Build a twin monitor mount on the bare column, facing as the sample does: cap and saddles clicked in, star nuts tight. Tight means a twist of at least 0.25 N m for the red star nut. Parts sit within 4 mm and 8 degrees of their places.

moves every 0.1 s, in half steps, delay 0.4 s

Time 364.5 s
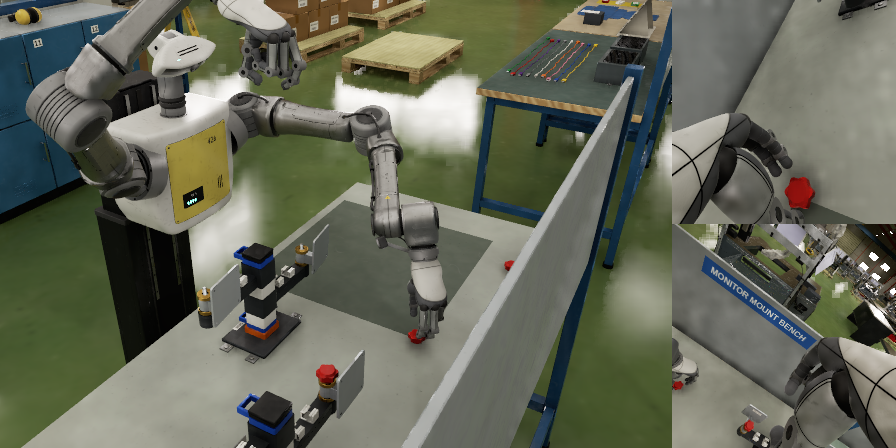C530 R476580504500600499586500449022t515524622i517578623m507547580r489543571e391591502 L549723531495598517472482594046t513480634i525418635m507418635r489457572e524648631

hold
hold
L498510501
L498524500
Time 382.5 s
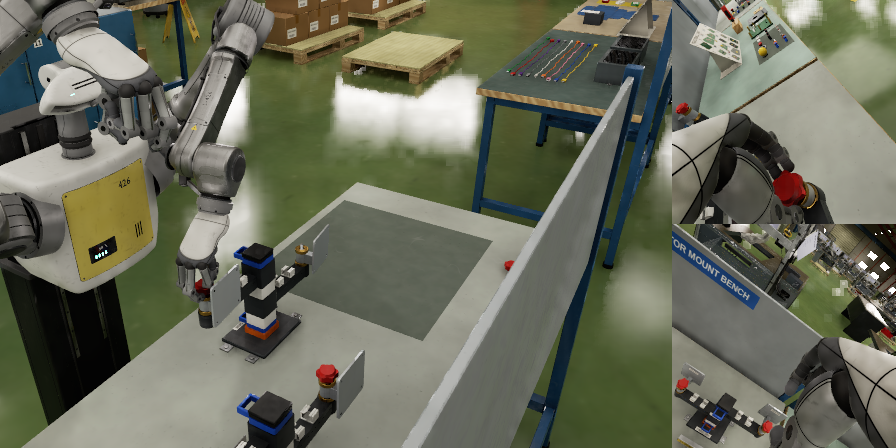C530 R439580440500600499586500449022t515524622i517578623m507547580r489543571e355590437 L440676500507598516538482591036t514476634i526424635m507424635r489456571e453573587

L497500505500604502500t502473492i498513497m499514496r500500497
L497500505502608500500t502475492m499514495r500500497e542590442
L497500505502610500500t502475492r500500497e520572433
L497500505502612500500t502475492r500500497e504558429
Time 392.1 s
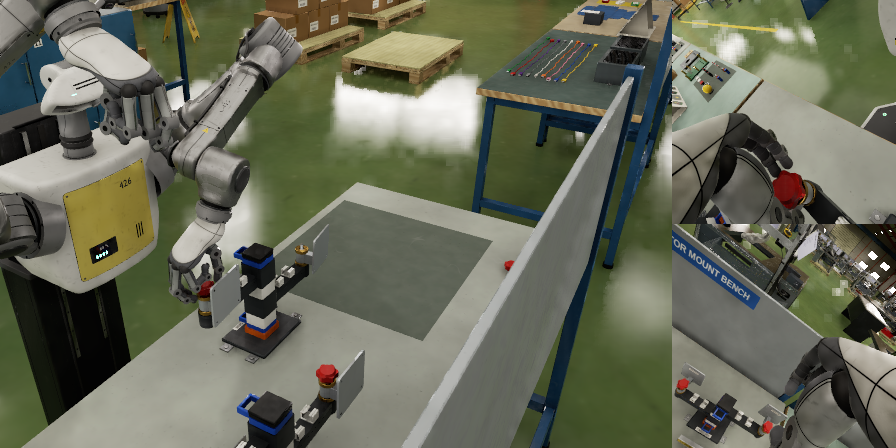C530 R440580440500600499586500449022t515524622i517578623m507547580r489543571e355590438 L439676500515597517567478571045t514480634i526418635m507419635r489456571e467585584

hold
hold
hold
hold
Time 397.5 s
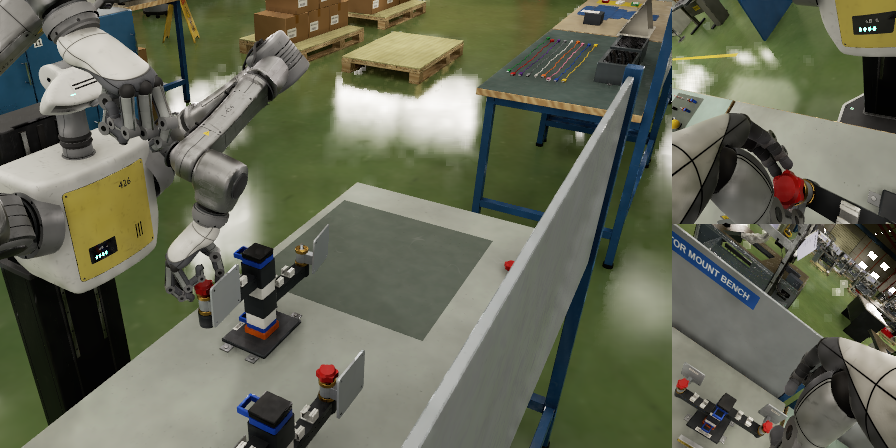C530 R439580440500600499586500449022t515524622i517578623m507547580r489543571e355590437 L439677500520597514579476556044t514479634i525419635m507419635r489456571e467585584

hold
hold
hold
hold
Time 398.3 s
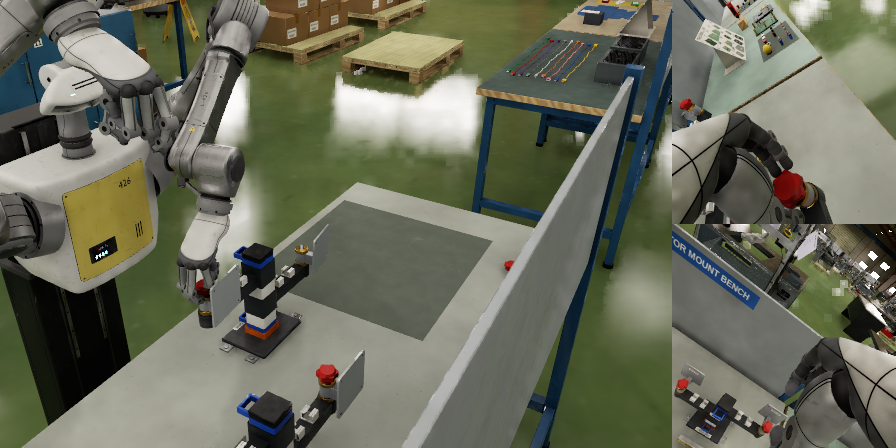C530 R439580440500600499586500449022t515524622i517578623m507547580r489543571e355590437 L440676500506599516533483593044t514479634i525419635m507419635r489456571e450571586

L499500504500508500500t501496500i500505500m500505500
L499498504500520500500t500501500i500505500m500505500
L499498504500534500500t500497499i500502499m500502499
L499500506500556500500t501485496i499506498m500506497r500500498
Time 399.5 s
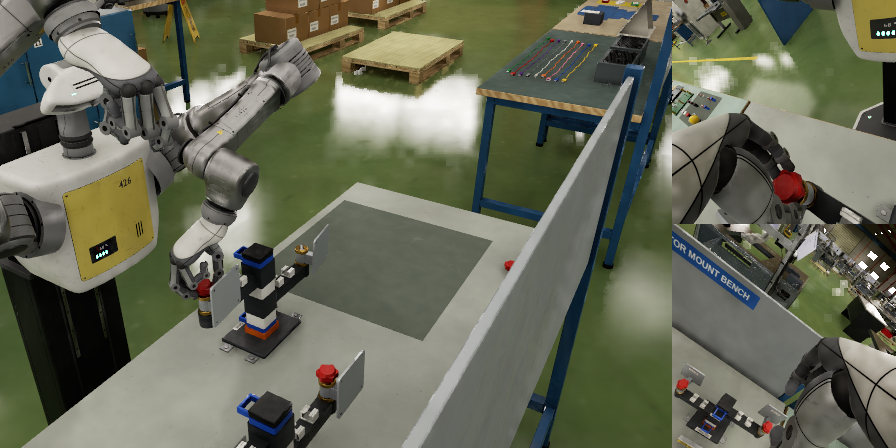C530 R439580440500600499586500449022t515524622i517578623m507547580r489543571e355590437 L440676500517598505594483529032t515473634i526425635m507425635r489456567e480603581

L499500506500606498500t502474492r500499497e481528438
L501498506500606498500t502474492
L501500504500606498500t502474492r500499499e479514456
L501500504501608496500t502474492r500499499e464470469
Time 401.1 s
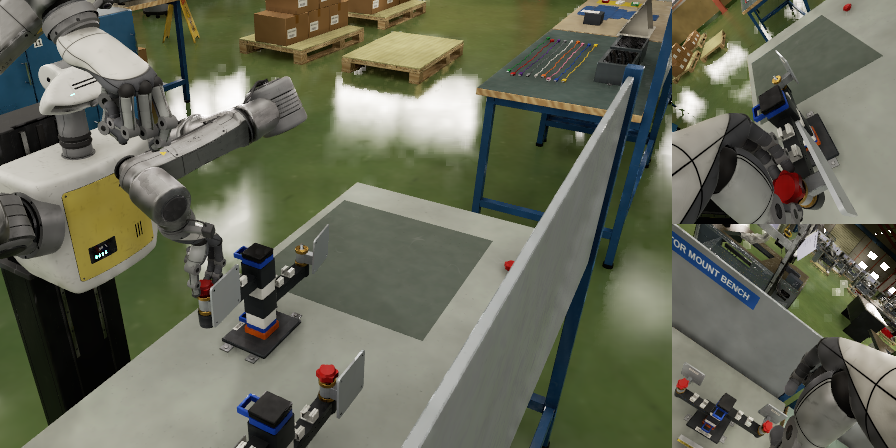C530 R439580440500600499586500449022t515524622i517578623m507547580r489543571e355590437 L440677500494599484467483407032t515474634i526426635m507426635r489454560e471608559

L497498503498480501500t500500499i500499500m500499500
L497500503496466501500t500502500i500497500m500497500
L499500506494444501500t499505500i500495500m500495500r500501503
L497498505492424500500t499504500m500496500r500501506e504486519
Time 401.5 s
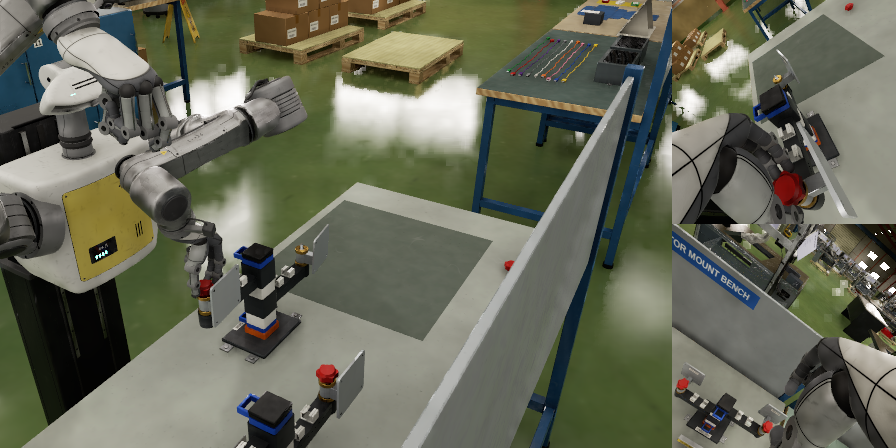C530 R439580440500600499586500449022t515524622i517578623m507547580r489543571e355590437 L440677501495598483469483406036t514477634i526424635m507424635r489454560e471607560

L495498505490410500500t500502500i500498500r500501506
L495498503490400498500r500501506e503476530
L495498503493396496500t500499500r500501505
L494498501495396497500r500501504e497470530
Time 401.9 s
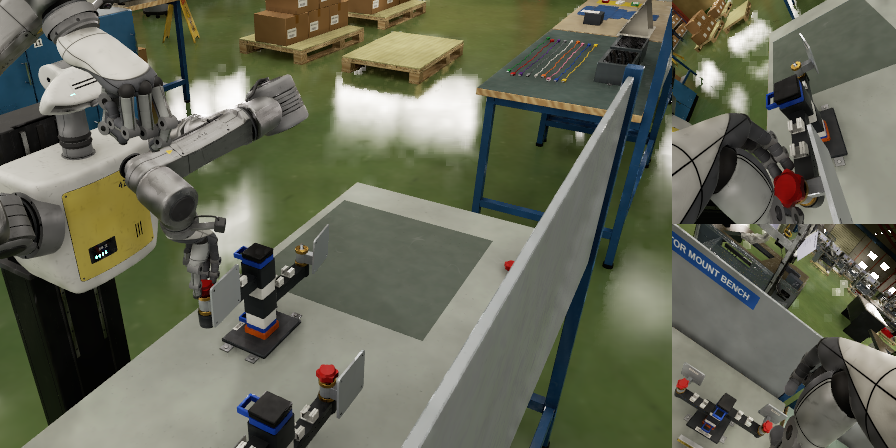C530 R439580440500600499586500449022t515524622i517578623m507547580r489543571e355590437 L439677501501598479502479402043t514480634i526420635m507420635r489454562e472606562

L496498499497396497500e493466531
L499496498498394500500r500501501
L499498498498394501500e506484536
L500498498499396504500
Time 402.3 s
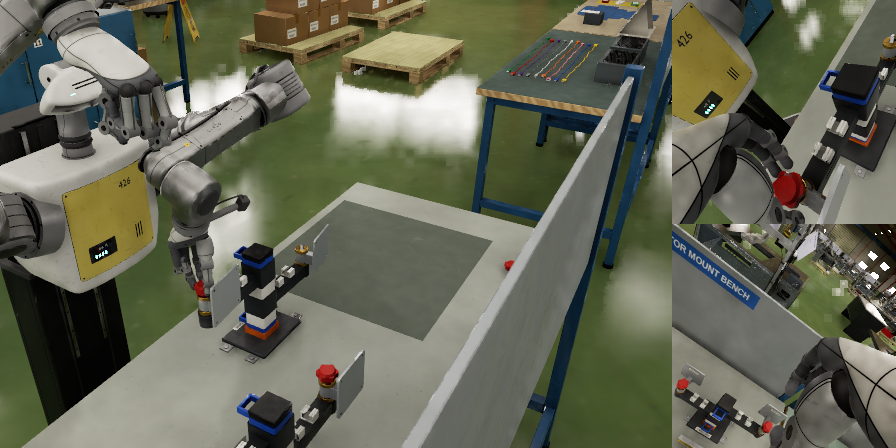C530 R439580440500600499586500449022t515524622i517578623m507547580r489543571e355590437 L439677501520596481567472431045t514480634i526419635m507419635r489456569e472599569

L502498499496396507500e505482542
L502498499494396509500
L502498500494396509500e460440540
L504498501492398508500
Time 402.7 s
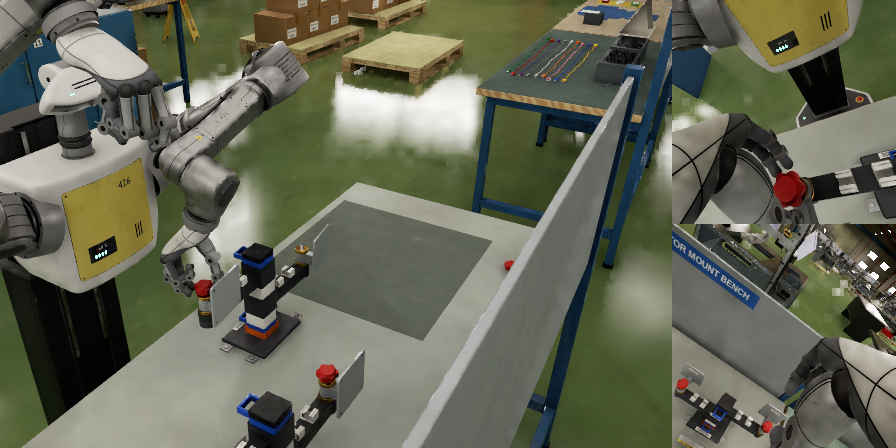C530 R439580440500600499586500449022t515524622i517578623m507547580r489543571e355590437 L439677500529596501596471501045t514480634i526419635m507419635r489457571e471593577

L503496503490414506500
L501496504491436502500e434444509
L501498504494466501500
hold
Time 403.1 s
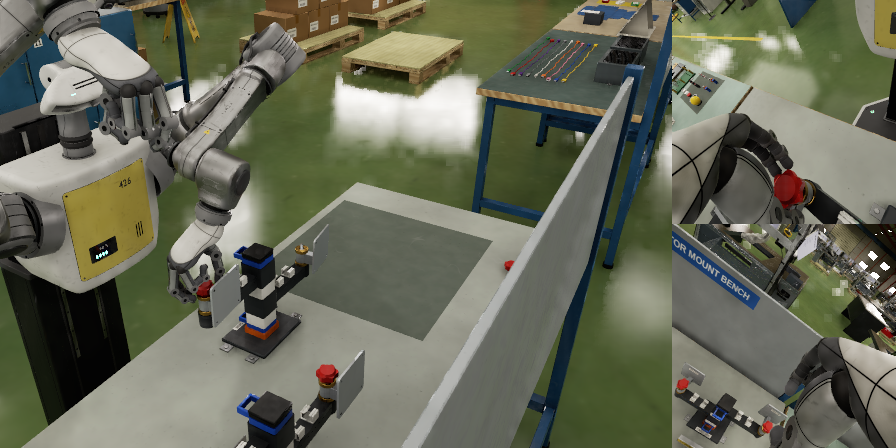C530 R440580440500600499586500449022t515524622i517578623m507547580r489543571e355590437 L439677500517597516574477563045t514480634i526419635m507419635r489457571e467585583

hold
hold
hold
hold
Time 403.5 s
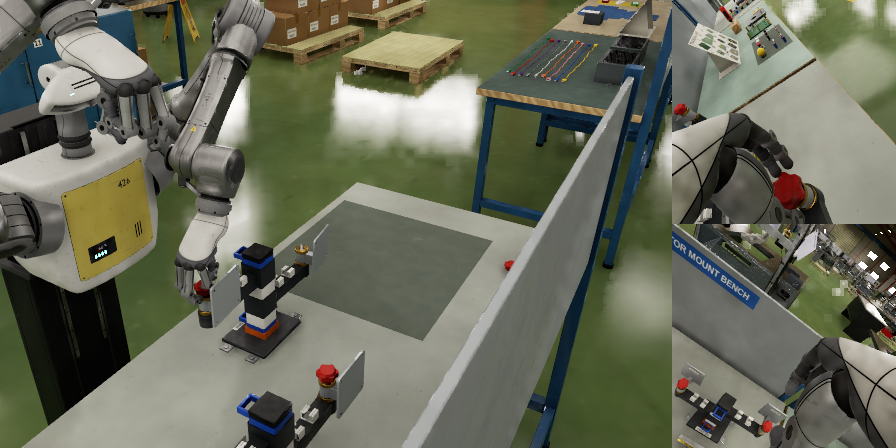C530 R439580440500600499586500449022t515524622i517578623m507547580r489543571e355590437 L439676500506599516535483592045t514480634i526419635m507419635r489457571e453573587

Lt500497500i500503500m500503500
L501500502500502500500t501495500i500505500m500505500
L501500502500504500500i500505500
L499498504500508500500t501496500i500505500m500505500
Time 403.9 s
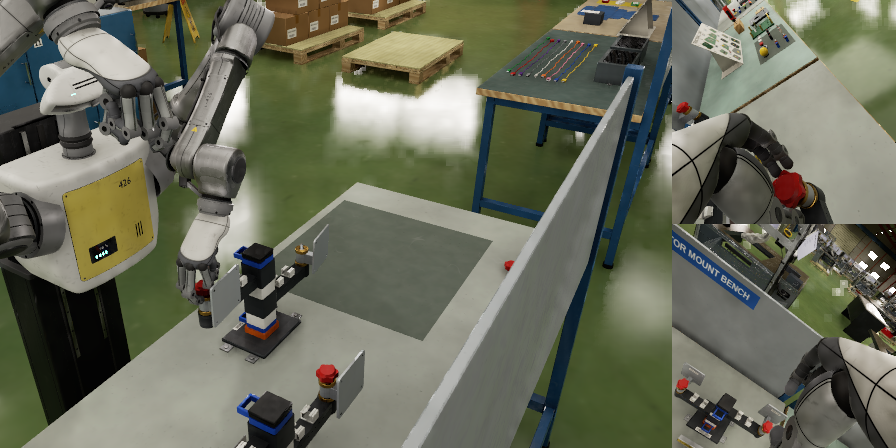C530 R439580440500600499586500449022t515524622i517578623m507547580r489543571e355590437 L439676500506599516536483592045t514480634i526419635m507419635r489457571e453573587

L497498503500520500500t500501500i500505500m500505500
L497498503500534500500t500497499i499502499m500502499e557544503
L499500506500554500500t501485497i499506499m500506498r500499498
L499500506500574500500t502474493i498510497m500510496r500500497e592594493
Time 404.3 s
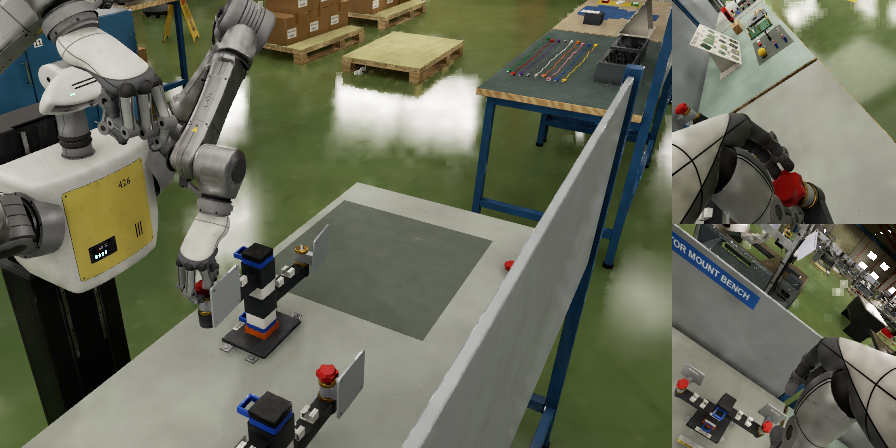C530 R439580440500600499586500449022t515524622i517578623m507547580r489543571e355590437 L440677500506599516538483591036t514476634i526424635m507423635r489457571e455574587

L499498506500590500500t503471492i498512497m500512496r500500497e584604476
L497498505502602500500t502472491i498514496m499514495r500500497e563600459
L497500505502604500500t502473492r500500497e541588446
L497500505502604500500t502473492r500500497e523572438
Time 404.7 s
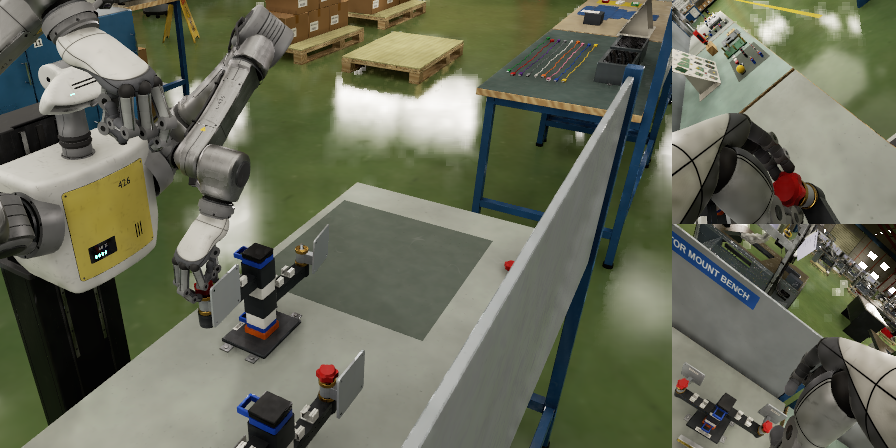C530 R439580440500600499586500449022t515524622i517578623m507547580r489543571e355590437 L439677500511598514559482578035t514476634i526425635m507425635r489457571e466583588

L499498506502606500500t502473491r500499497e507558434
L499500506502606500500t502472491r500499497
L499500506500606498500t502472491r500499497e488538436
L499500506500604498500t502472491e481524442
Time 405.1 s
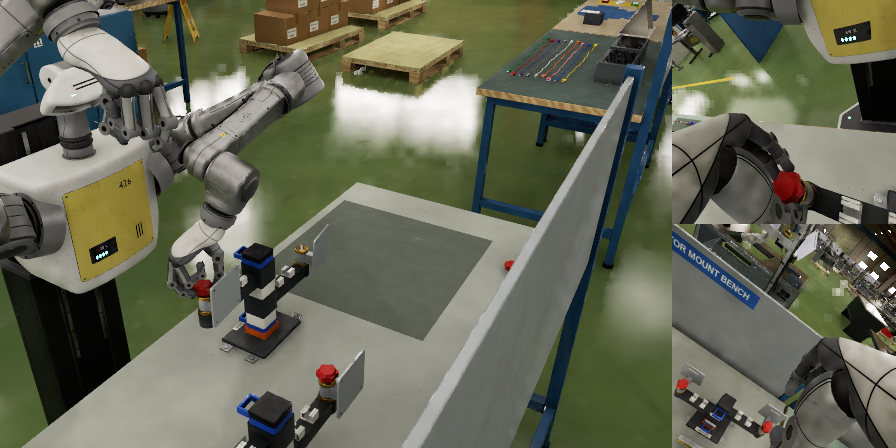C530 R439580440500600499586500449022t515524622i517578623m507547580r489543571e355590438 L440677500517598503597482519032t515474634i525426635m506425635r489456566e479603581

L499498504500604498500t502472491r500499498
L501498504500606498500t502472491e482520455
L501500504500606498500t501472491r500498499e471484467
L499500504499602496500t501472491e464456479
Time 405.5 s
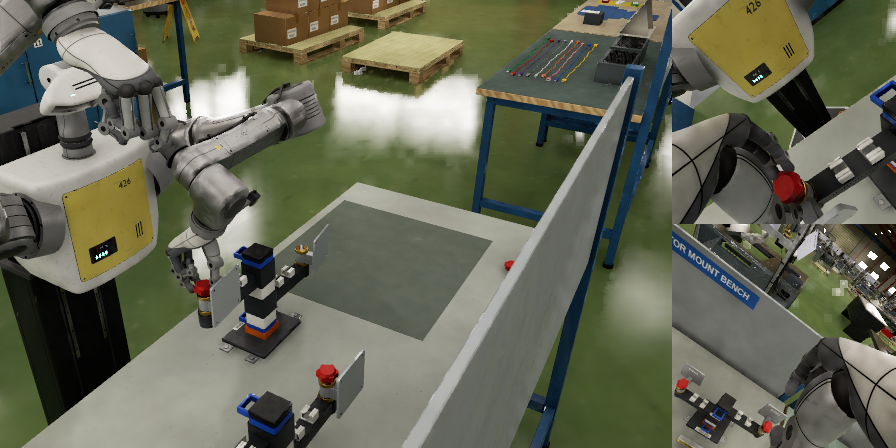C530 R439580440500600499586500449022t515524622i517578623m507547580r489543571e355590437 L440677501513599489581483444032t515474634i525426635m506425635r489455562e480613569

L499498504499584496500t501472491e478472489
L499498504500562498500t501472491m501513496e487484495
L499500504500536498500t501472491
Lt501472491
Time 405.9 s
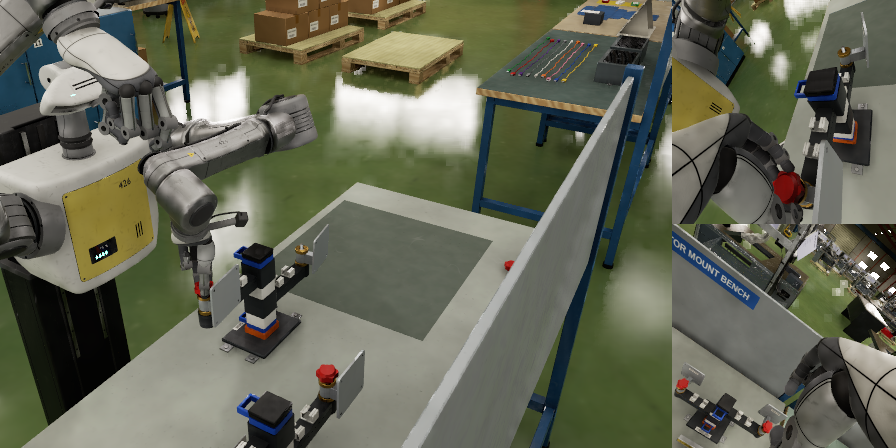C530 R439580440500600499586500449022t515524622i517578623m507547580r489543571e355590438 L440677500500599483507483402032t515474634i525426635m506425635r489454560e474612560

Lt501472491
Lt501472491
Lt500478494i499509498m500510497
L499498504498498500500t500492498i500503499m500503499
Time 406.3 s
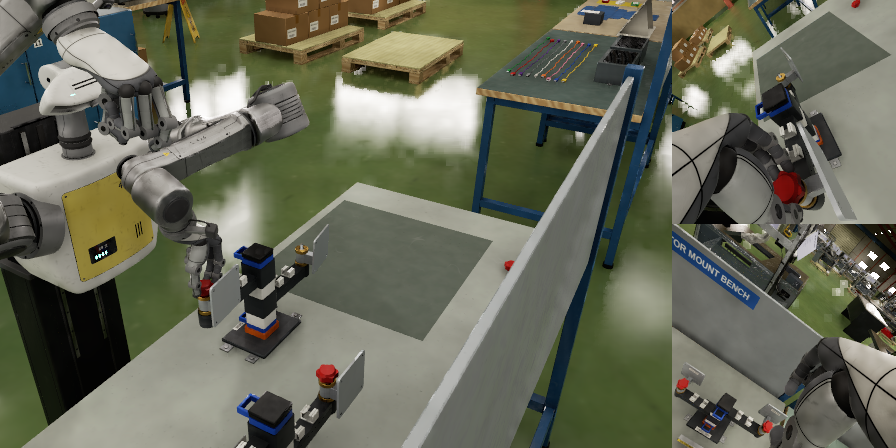C530 R439580440500600499586500449022t515524622i517578623m507547580r489543571e355590438 L440677500494599485469484406032t514474634i526426635m507425635r489453560e472610559

Lt500501500i500499500m500499500
L497498503498496500500
L497498503498492501500i499499500m500499500
L497498503496480501500t500500499i500499500m500499500
L497500503496466501500t500502500i500497500m500497500e501494506
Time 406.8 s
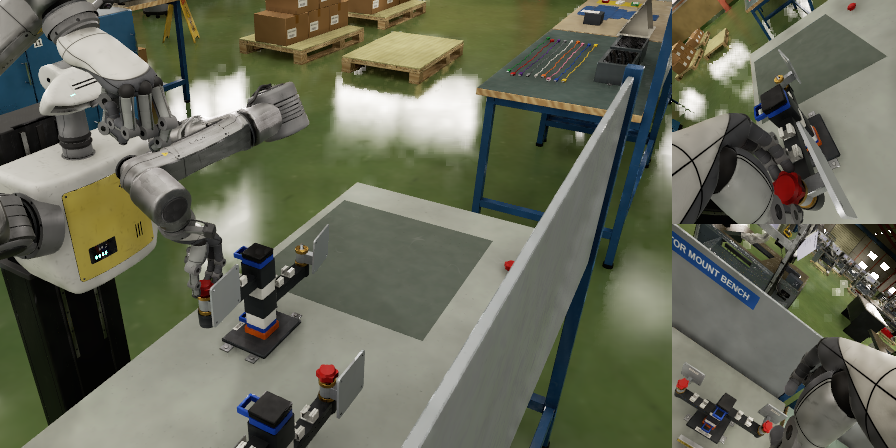C530 R439580440500600499586500449022t515524622i517578623m507547580r489543571e355590438 L440677501495599484469483406035t514476634i526426635m507424635r489453560e472610559

L497498505494446501500t499504500i500494500m500495500r500501503
L497498505492426500500m500497500r500503507e506486520
L497498505490412498500t500501500i500498500m500498500r500503507
L495498503490402498500r500502506e505478530
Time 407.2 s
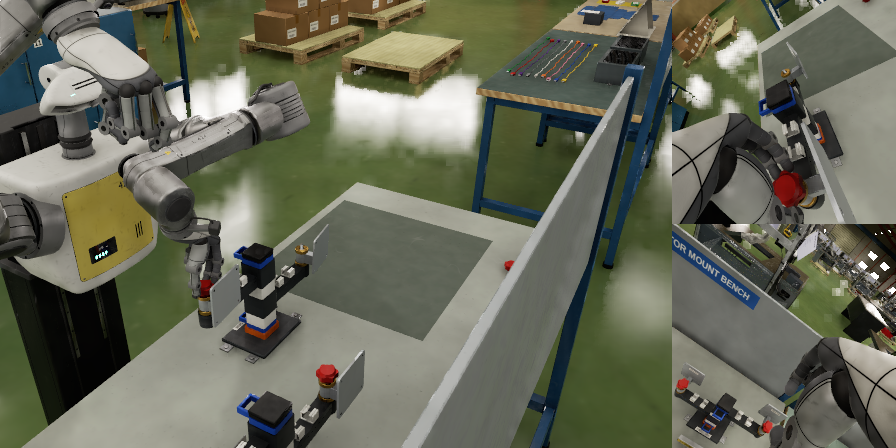C530 R439580440500600499586500449022t515524622i517578623m507547580r489543571e355590438 L440677501496598482480481404038t514477634i526424635m507423635r489453560e473610560

L496498501493398496500r500501504
L494498501495398497500r500500503e499472531
L494498499496398499500e495466532
L496498499498398500500
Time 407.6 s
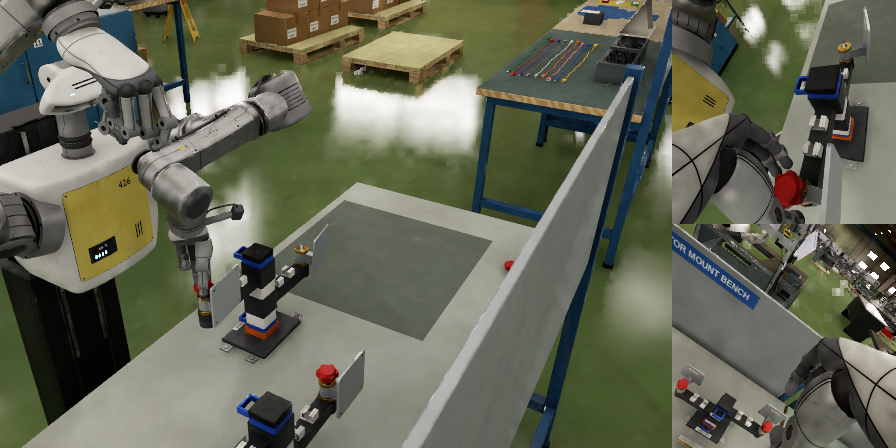C530 R439580440500600499586500449022t515524622i517578623m507547580r489543571e355590437 L439677501512597477544474414045t514480634i526419635m507419635r489456568e473605566

L499498498500398502500e490466533
L500498498499396504500e499476539
L502498499497398505500
L504498501496398507500
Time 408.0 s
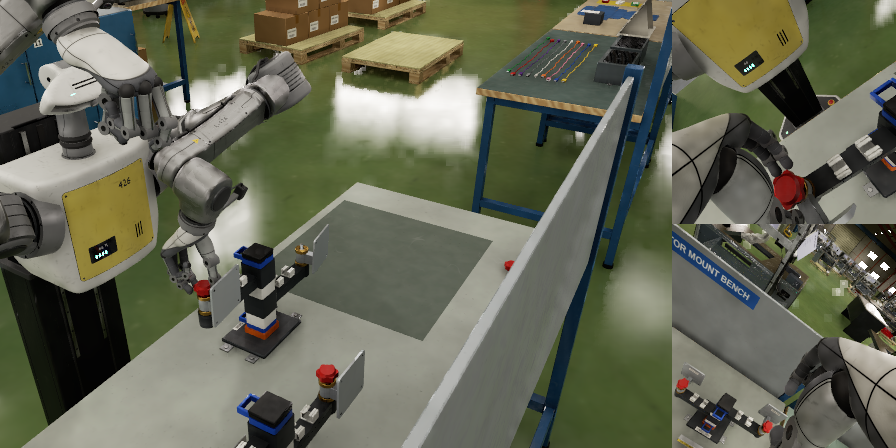C530 R439580440500600499586500449022t515524622i517578623m507547580r489543571e355590437 L439677500528596492591471470045t514480634i526419635m507419635r489456571e472597572

L504498501494398509500e479456545
L502498500490400508500
L501498502490416506500
L501496504491438504500
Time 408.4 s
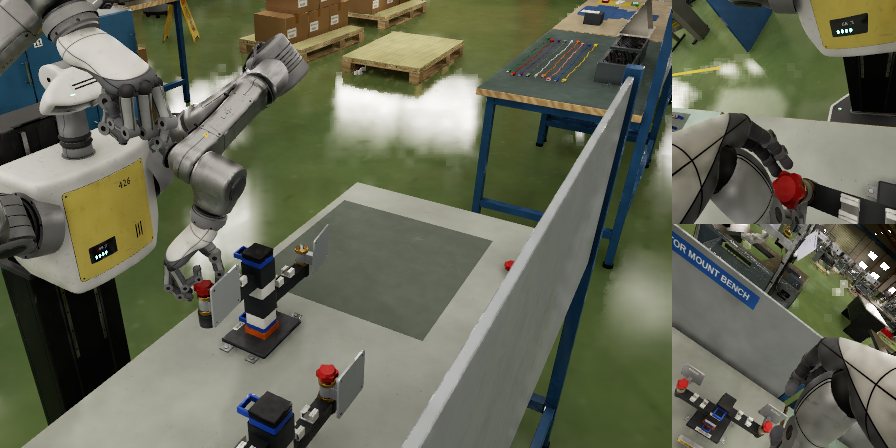C530 R439580440500600499586500449022t515524622i517578623m507547580r489543571e355590437 L440677500522597512586474544045t514480634i526419635m507419635r489456571e469590581

L501498502494466501500e452464501
hold
L501500504500500500500
hold
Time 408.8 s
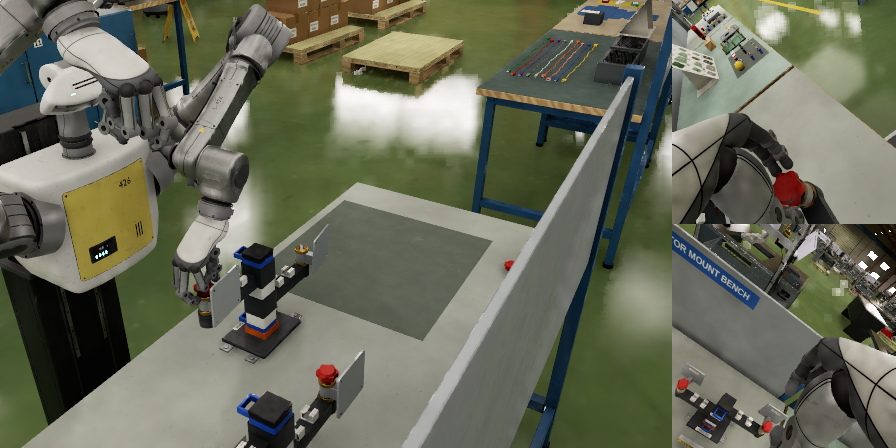C530 R439580440500600499586500449022t515524622i517578623m507547580r489543571e355590437 L439677500508598516544482588045t514480634i526419635m507419635r489456571e458576587

hold
Lt500499500i500501500m500502500
L497498503500502500500t501495500i500504500m500505500
L500498502500504500500
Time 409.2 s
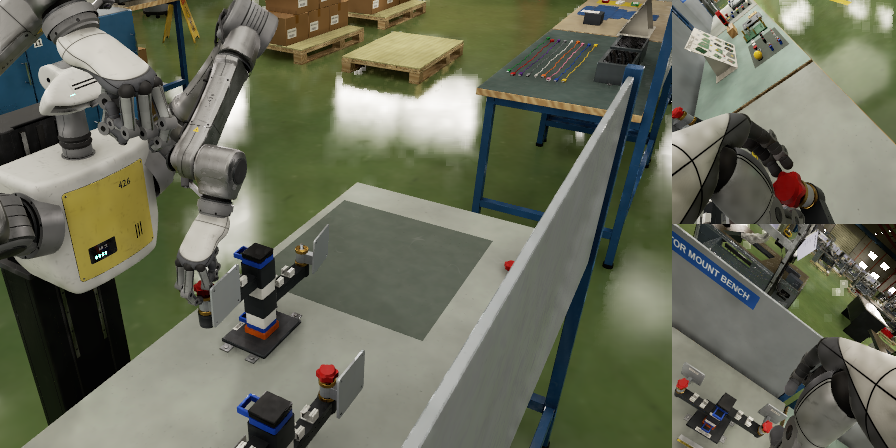C530 R439580440500600499586500449022t515524622i517578623m507547580r489543571e355590438 L440677500507598516540483590045t514480634i526419635m507419635r489456571e455575587

L501500502500508500500t501496500i500504500m500505500
L499500504500520500500t500501500i500504500m500505500e531524499
L497498503500534500500i500504500m499500500
L497498503500554500500t500495499i499501500m500502499
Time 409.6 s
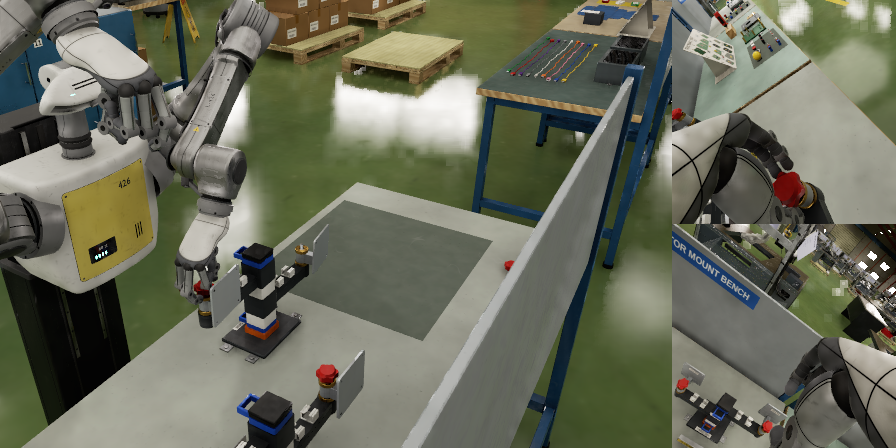C530 R439580440500600499586500449022t515524622i517578623m507547580r489543571e355590438 L439677500507598516542483589038t514477634i526422635m507423635r489456571e456575587

L499500506500574500500t501483497i499506499m500507498r500500498e586590491
L501500506500588500500t502474493i499510497m500511496r500500497
L499500506500598502500t502473492i499513496m499514495r500500497e559594458
L499500506501602502500t502475493r500500497
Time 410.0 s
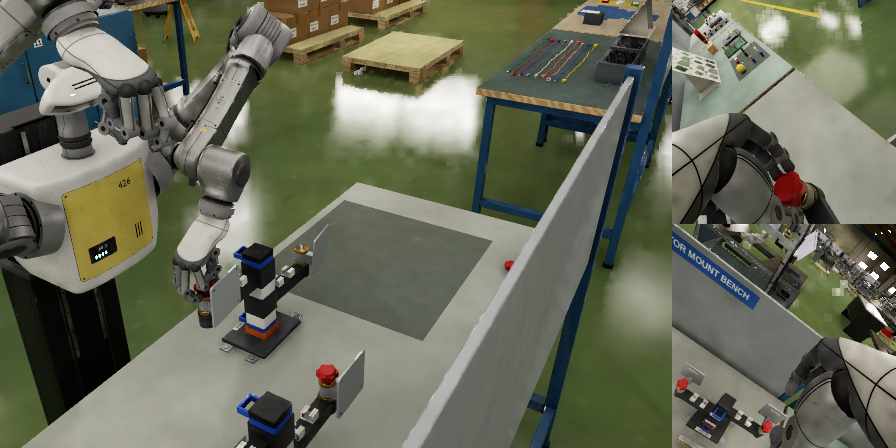C530 R439580440500600499586500449022t515524622i517578623m507547580r489543571e355590437 L439677500511598514563482575036t514477634i526425635m507424635r489456571e467584588

L497500505502604500500t502474493i498514497m500515495r500500497e518568439
L499500506500604500500t502474492r500500497
L499498506500604498500t502473492r500499497e494542437
L501500506500602498500t502473491r500499497
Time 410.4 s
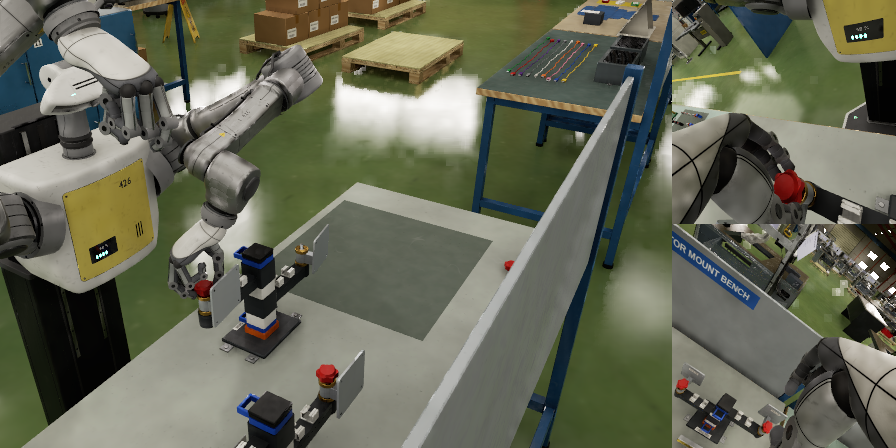C530 R439580440500600499586500449022t515524622i517578623m507547580r489543571e355590437 L440677500517599502597483516032t515473634i526425635m506425635r489456567e480603581

L501500506502602499500t501476493i498512497m500513496r500499497e484528443
L501500504502602499500t502474492m500514495r500499497
L501500504500602498500t502473491i498513496e483518459
L501500504499602498500t501475493i498512497m499513496r500499499e472484471
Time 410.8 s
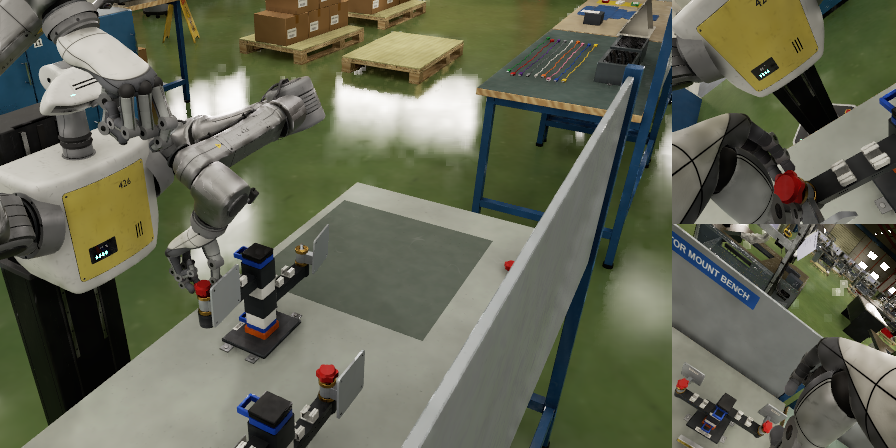C530 R439580440500600499586500449022t515524622i517578623m507547580r489543571e355590438 L440677500513598489580483443032t515474634i526426635m507425635r489455563e480613568

L501500504499600498500t502472491i498513496m499514495r500499499e465458482
L501498502499584498500t501475493i498511497m500512496e478472491
L500498502500562498500t502473492m500512496
L499498504499534498500t502472491i498512496m500513495
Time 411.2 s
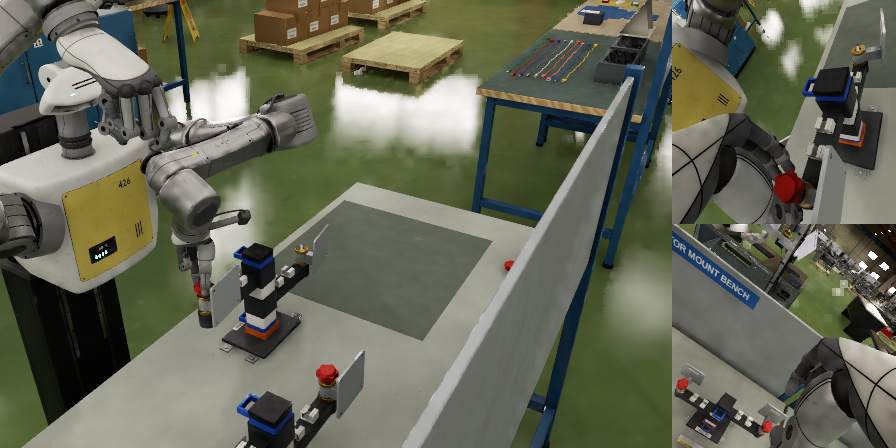C530 R439580440500600499586500449022t515524622i517578623m507547580r489543571e355590437 L440677501503599483526483405032t514474634i526426635m507426635r489454561e477616561

L499500504498510500500t502472491
Lt501475493i499511497m500512496
L499498504t501479494i499508498m500509497
Lt500483496i499507499m500508498
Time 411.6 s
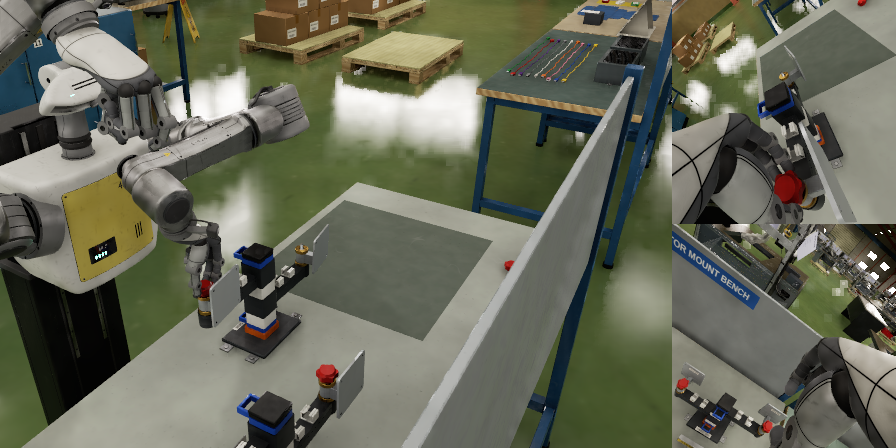C530 R439580440500600499586500449022t515524622i517578623m507547580r489543571e355590438 L440677501495599484471484406032t514474634i526426635m506426635r489454560e473611559

Lt500494499i499502499m500503499
L499498504498498500500t500501500i499500500m500500499
L499498504498496500500i500499500m500499500
L497498503498492500500
L497498503498482501500t500500499i500499500m500499500
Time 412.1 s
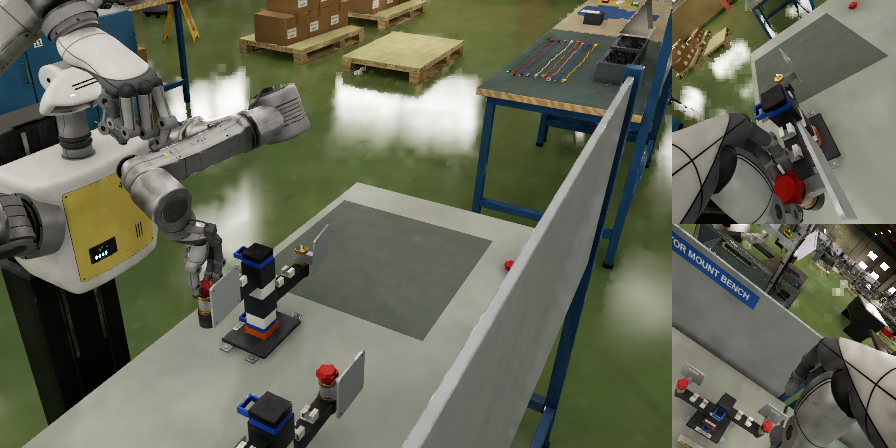C530 R439580440500600499586500449022t515524622i517578623m507547580r489543571e355590438 L440677501495599484470483406032t514475634i526426635m506426635r489454560e473611559

L497498503496468501500t500502500i500497500m500497500
L497500503492448500500t499504500i500494500m500495500r500501503e503490513
L497500505490428500500i500494500r500501505
L497498505490414500500t500501500i500497500r500501506e506482526
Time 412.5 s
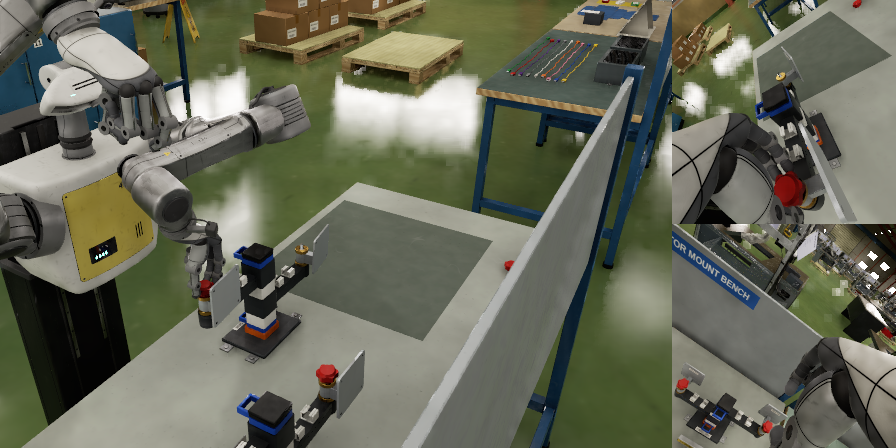C530 R439580440500600499586500449022t515524622i517578623m507547580r489543571e355590438 L440677501496598483475482405036t514477634i526425635m506424635r489454560e473611560

L495498503490404498500r500501506
L494496501492400498500r500501505e503476530
L494498501494400499500r500501505
L496498499497400497500r500501503e497470530
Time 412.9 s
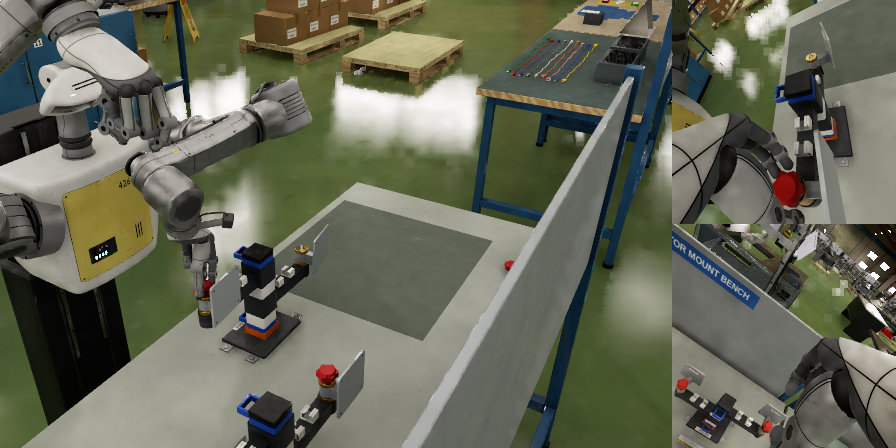C530 R439580440500600499586500449022t515524622i517578623m507547580r489543571e355590438 L440677501505597477518476405045t513481634i526418635m506420635r489455564e474608564

L496498499498400500500e493464531
L499496498500400502500
L500496498499402504500e490464535
L502498499496400507500e493468539
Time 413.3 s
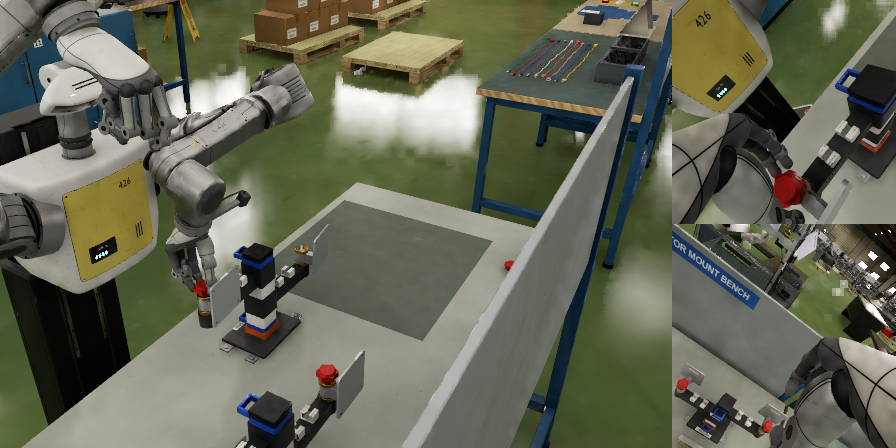C530 R439580440500600499586500449022t515524622i517578623m507547580r489543571e355590438 L439677501524596484577471444045t514480634i526418635m506419635r489456570e474601571

L502498499496400509500
L502498500494400509500
L501496502492404508500
L501496502490420506500e443436526
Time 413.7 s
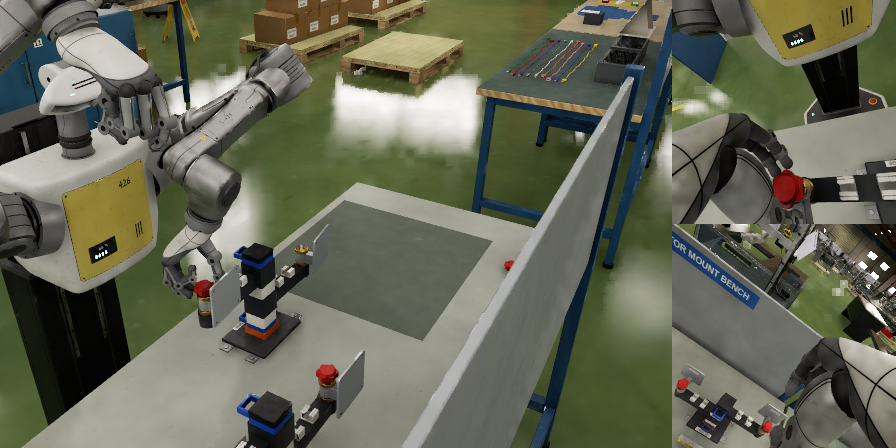C530 R439580440500600499586500449022t515524622i517578623m507547580r489543571e355590437 L439677500528596502596472503045t514480634i526418635m506419635r489456571e472595576

L501496502493440504500
L501498502495468503500
hold
hold
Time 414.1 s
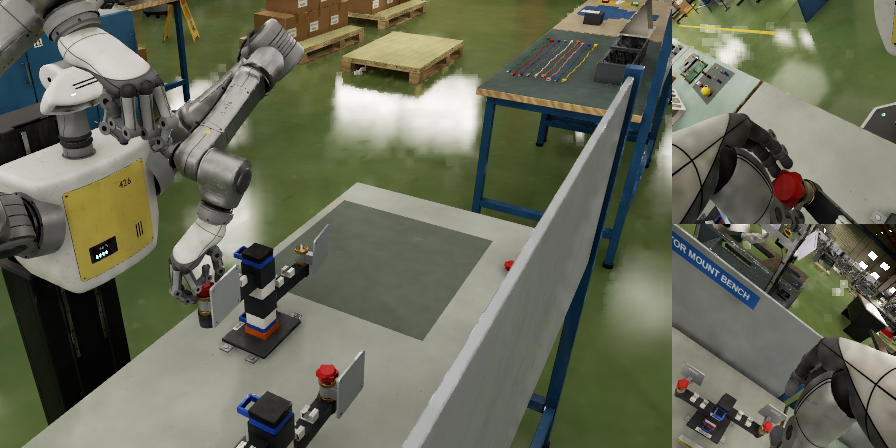C530 R439580440500600499586500449022t515524622i517578623m507547580r489543571e355590437 L440677500515598516569478569045t514480634i526418635m506419635r489457571e466584585

hold
hold
hold
L497498503t501497500i500502500m500503500
